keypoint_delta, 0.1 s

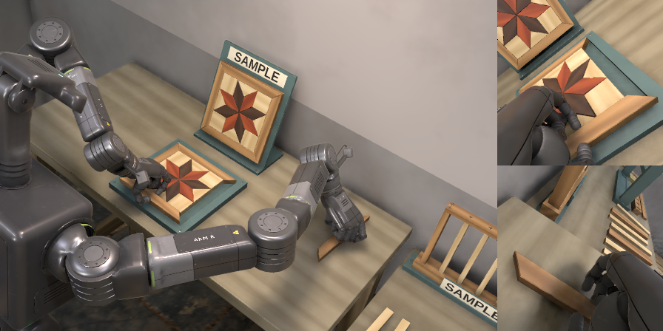R 341 1065 943, 2 100 3, 72 0 -69, 17, tips 17 24 106, 17 69 107, 6 44 73, -10 41 65, -21 40 59. L -134 1041 1000, 6 100 -6, -68 0 -73, 10, tips 19 -29 107, 18 -63 108, 7 -45 63, -10 -43 56, -22 -42 51. Base. Camera 1074, 7 67 74, 99 -10 0

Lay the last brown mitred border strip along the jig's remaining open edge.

R500503499504499497497499503t500500501i500501501m500500501r500500501l500500501 L502505502507500508493500493t499495497i501508496m500501500r500500500l501501501 B500500500
